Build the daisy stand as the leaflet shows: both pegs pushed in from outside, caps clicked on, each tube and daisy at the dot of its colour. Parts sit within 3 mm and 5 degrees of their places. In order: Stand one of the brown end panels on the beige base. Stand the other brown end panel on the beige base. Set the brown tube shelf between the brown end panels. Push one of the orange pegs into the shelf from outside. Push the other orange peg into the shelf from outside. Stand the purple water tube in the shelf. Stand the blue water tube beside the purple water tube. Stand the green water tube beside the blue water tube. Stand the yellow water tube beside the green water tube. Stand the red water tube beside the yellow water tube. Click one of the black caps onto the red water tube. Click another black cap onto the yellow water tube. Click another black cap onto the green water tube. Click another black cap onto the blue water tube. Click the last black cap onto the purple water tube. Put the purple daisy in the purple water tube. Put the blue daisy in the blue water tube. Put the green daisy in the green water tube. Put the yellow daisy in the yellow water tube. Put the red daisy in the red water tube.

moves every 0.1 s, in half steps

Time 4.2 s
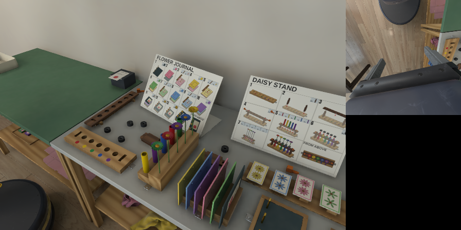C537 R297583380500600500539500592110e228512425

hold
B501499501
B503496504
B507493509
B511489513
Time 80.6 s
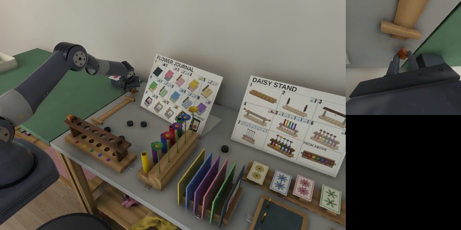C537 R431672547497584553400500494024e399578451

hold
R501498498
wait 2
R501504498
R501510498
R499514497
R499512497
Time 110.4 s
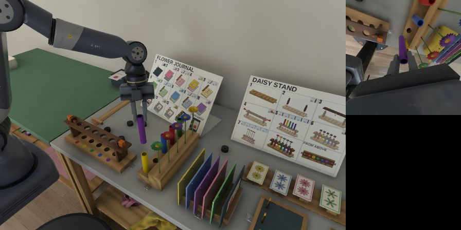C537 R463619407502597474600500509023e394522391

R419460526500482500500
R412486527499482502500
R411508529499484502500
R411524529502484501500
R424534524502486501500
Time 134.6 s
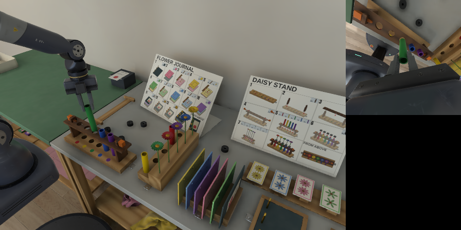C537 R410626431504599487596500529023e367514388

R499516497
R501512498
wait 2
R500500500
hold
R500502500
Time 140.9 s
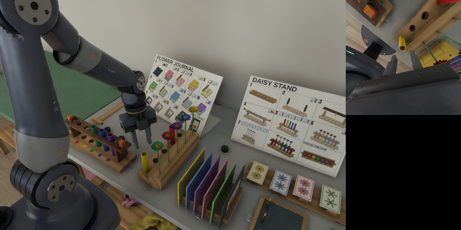C537 R467635390507599488587500550037e432515351

hold
hold
hold
R501502498500496500500
R501504498500490500500
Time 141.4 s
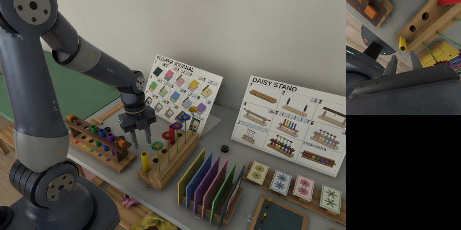C537 R467636391507599488586500551037e432515351

R501508498500484500500
R501510498500480500500
R501510498500480500500
R501510498500482500500
R501510498500488500500
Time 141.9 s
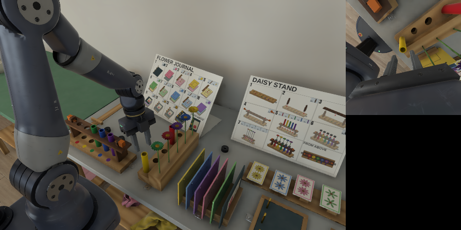C537 R467638391509599489576500565037e433515352

R501512498500494500500
R501518498
R501520498
R501514498
hold
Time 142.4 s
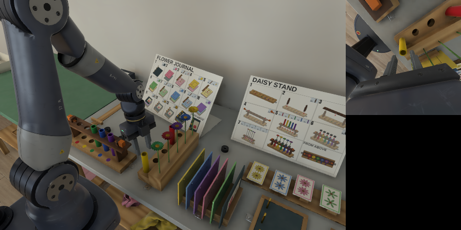C537 R467643390510599489575500567037e435516356

R500500500
hold
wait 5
R501512498
R499522497
R500528496
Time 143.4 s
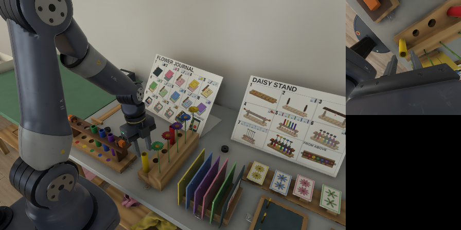C537 R467645390510599489575500567037e436517358

R501526498502500501500
R501524498
R501522498
R500514500
hold
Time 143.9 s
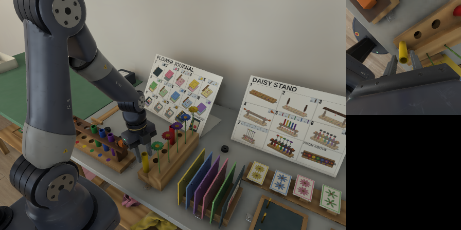C537 R467651390509599490575500567037e440519363

hold
R501498498500498500483
hold
hold
hold
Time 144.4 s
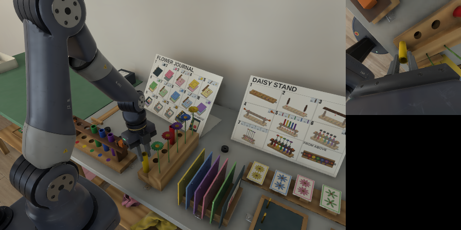C537 R467651390509599490574500567023e440519362

hold
hold
R500484500
R498466499
R498450499
R495438502
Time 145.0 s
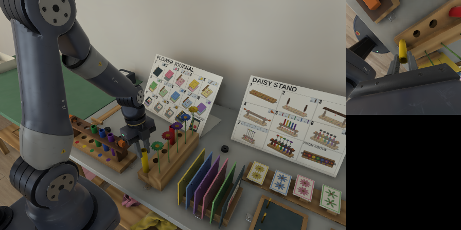C537 R467645390509599490574500567023e436517357

R481432514
R465428524500498500500
R454424530
R450422535500498500500
R446424540
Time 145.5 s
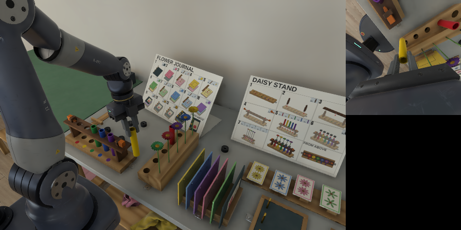C537 R459627396510599490573500568023e425513344

R440428542499496502500
R434438546
R430450550500496500500
R424466554
R419482556501498503500
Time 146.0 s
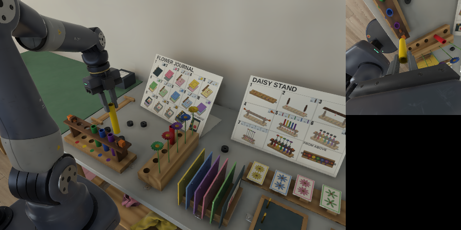C537 R439609410511599490571499571023e421512342

R416498557501496503500
R418508558
R420518559
R421526557501498503500
R421534555501496503500
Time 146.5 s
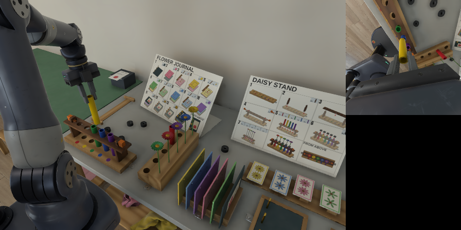C537 R416612426510599490569500572023e418515357

R425540552502496501500
R437542545
R450540535500498500500
R472536520
R490530509
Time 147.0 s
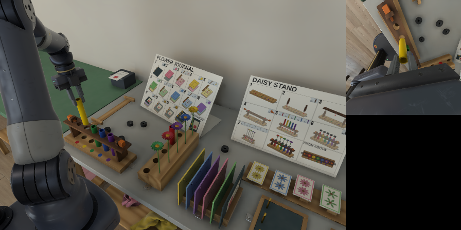C537 R400622437511599490567500574023e411521372

R500516500
R501506498
hold
hold
hold
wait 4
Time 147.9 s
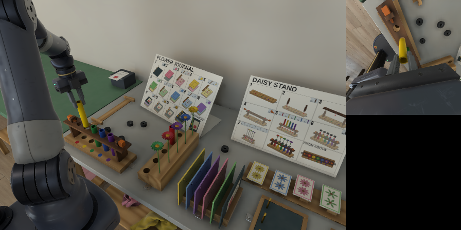C537 R399625437511599491567500574023e410522373

R502506496501500503500
R502512496
R503514497502500501500
R503512497
R501506498
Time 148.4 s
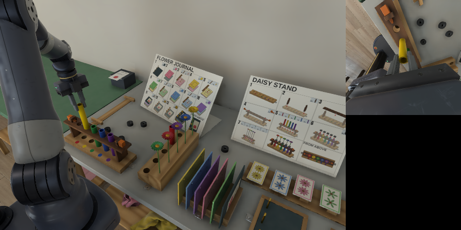C537 R400628437510599491567500574023e410522374

R501502498
hold
hold
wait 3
R502496496
hold
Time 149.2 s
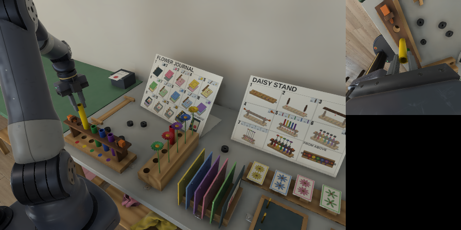C537 R399628437510599491567500574023e410522374

hold
hold
R503514499
R503532499
R501548498
R501556498
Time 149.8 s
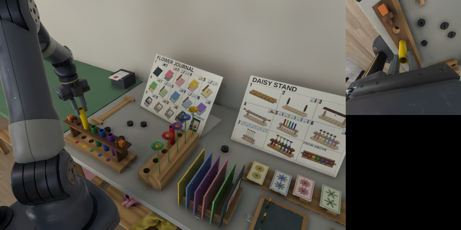C537 R400634437510599491567500574023e410524377

R501556498
R503548499
R501534498
R501522498
R502516496
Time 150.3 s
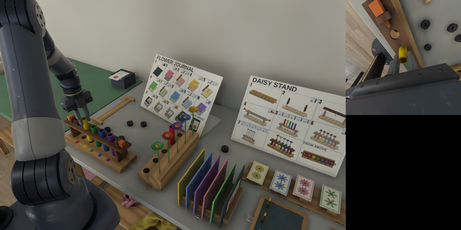C537 R400646437510599491567500574023e408528384

R501512498
R501506498
hold
hold
R501506498
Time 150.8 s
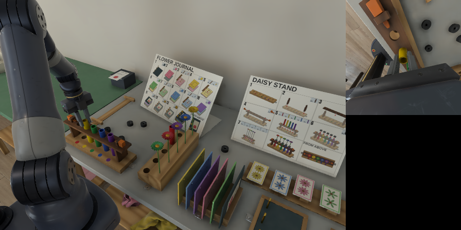C537 R400648437510599492567500574023e408529385

R501514498
R501516498
R501510498
R501504498
R501502498
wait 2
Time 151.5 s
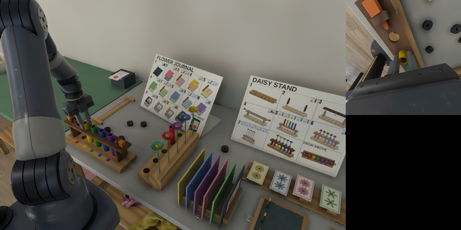C537 R400651437510599491567500574023e407530387

R501502498500500500511
hold
hold
hold
R503488499
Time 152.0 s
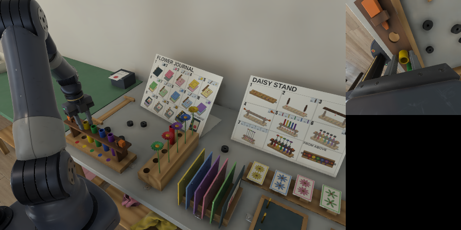C537 R400651437510599491567500574034e407531387

R503472499
R508462497
R517460496
R540466493500498500500
R565476491500496500500
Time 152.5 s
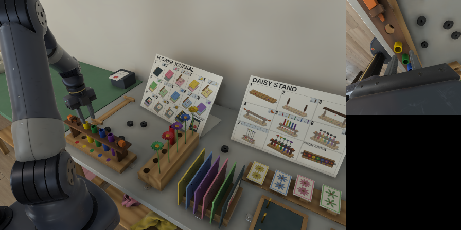C537 R406642436510599492567500575034e411526382

R587484490500494500503
R601488489500494500500
R608488488500494500500
R609490486498494499500
R609492486499494497500
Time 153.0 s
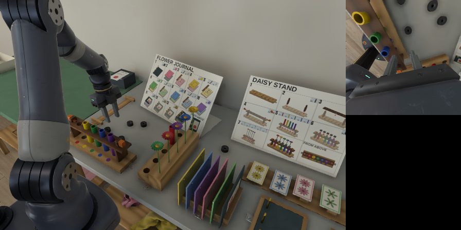C537 R434639434510599491562501578037e422524378

R609494486501494498500
R608496488501494498500
R610498487
R609498486500496500500
R609498486500494500500
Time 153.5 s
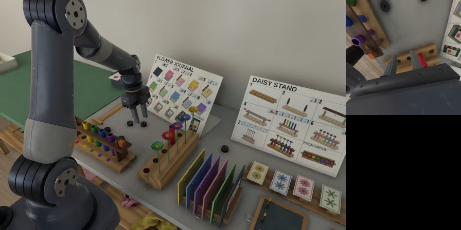C537 R464639431510599492558500581037e435524376

R608498488499494497500
R606498487499494497500
R594500489
R578502490500496500500
R555510493
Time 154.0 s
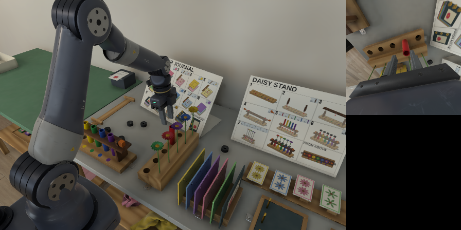C537 R489639428511599492555501584037e447528377

R528520495
R512520497
R503510497501500498500
hold
hold
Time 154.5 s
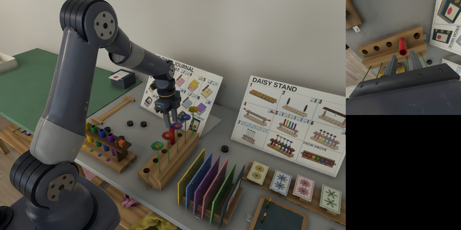C537 R492643428511599492554500584037e450530378

hold
hold
hold
R498500499
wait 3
R498510499
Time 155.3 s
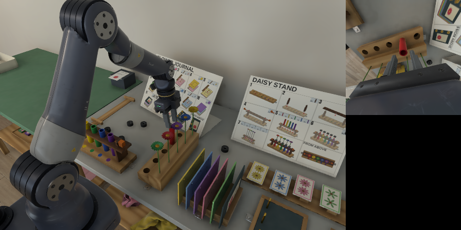C537 R492643428511599492554500584037e450530378

R498522499
R498526499
R499526497
R499526497
R501522498
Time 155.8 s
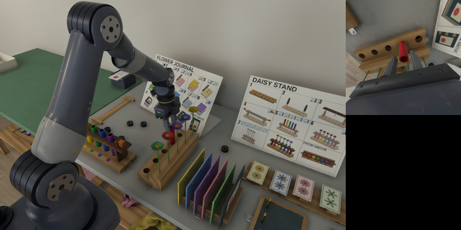C537 R491650428511599492554500584037e452533382

hold
R499502497
hold
R498498499500500500483
R500498500
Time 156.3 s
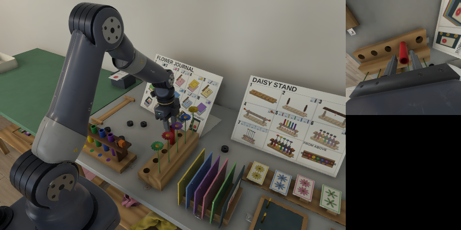C537 R491651428511599492554500584031e452534382

hold
hold
hold
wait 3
R501482498
R499462497
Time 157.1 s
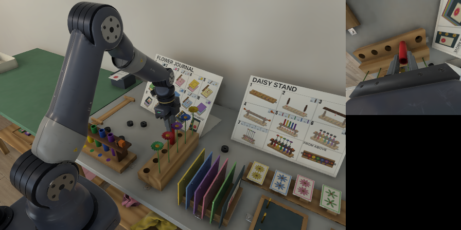C537 R492649428511599492554500584023e452533382

R496448498
R491446505
R475460517500498500500
R454476530
R433484545500498500500
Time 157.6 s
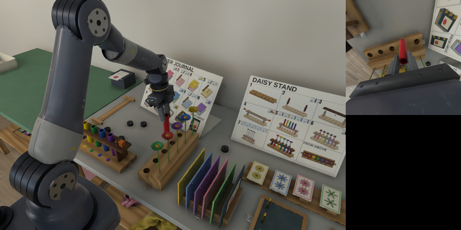C537 R484639433512599492554500584023e446529379

R420486553500498500500
R411486555500498500500
R407484549500496500500
R403482543
R399480537502498501500
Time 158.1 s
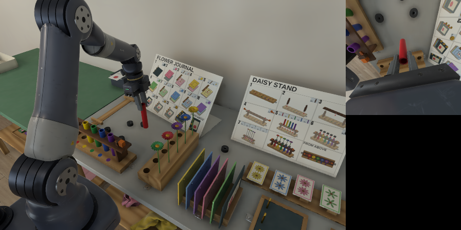C537 R458634447513599492551500586023e435529384

R399480528501498503500
R397478521501498503500
R395478516500498500500
R395478511500496500500
R396478503
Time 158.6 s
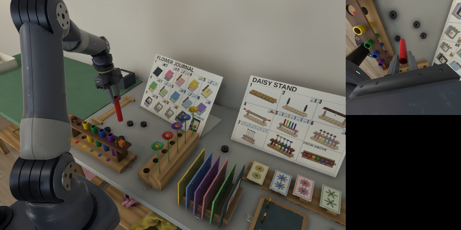C537 R429629452513599493549500587023e422527384

R395478496501498503500
R394478489499498502500
R397478481499496502500
R399478476
R407480473500498500500
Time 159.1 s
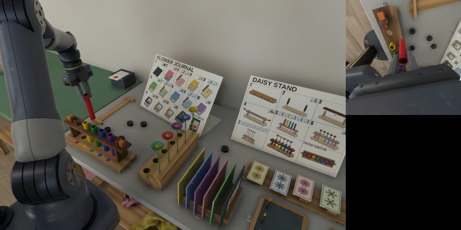C537 R401623448512599493547500588023e411525380

R422484473500498500500
R440492478
R464508487
R483520495
R494516498
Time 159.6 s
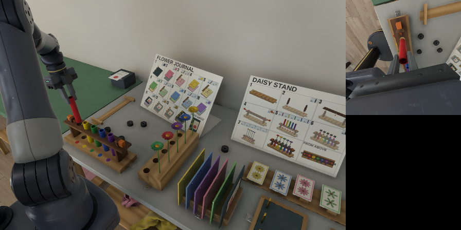C537 R389624444512599493546500589023e405525378

hold
hold
hold
hold
hold
R503498497
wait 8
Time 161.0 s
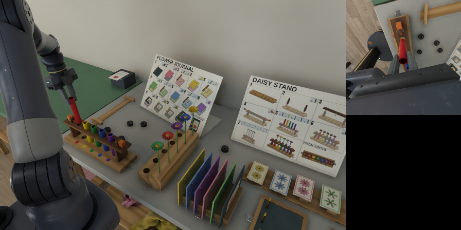C537 R389625444512599493546500589023e405525378

R501506498502500501500
R501514498
R501516498501500503500
R501514498
R501508498
